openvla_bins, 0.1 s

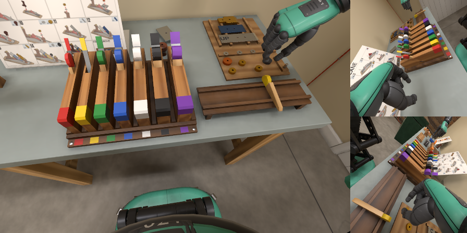R 256 -156 409, -4 41 91, -99 11 -10, 7, tips 15 30 123, 16 62 125, 6 44 73, -10 41 65, -22 39 59. L -452 -111 303, -3 48 88, -89 39 -24, 18, tips 15 -24 125, 15 -70 126, 7 -43 74, -10 -40 66, -21 -39 60. Base. Camera 1196, 3 -48 -87

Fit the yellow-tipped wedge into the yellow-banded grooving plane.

132 133 136 125 127 128 17 128 129 128 128 128 128 128 128 128 128 128 128 128 128 128 128 128 128 128 128 128 49 128 128 128 128 128 128 128 128 128 128 128 128 128 128 128 128 128 128
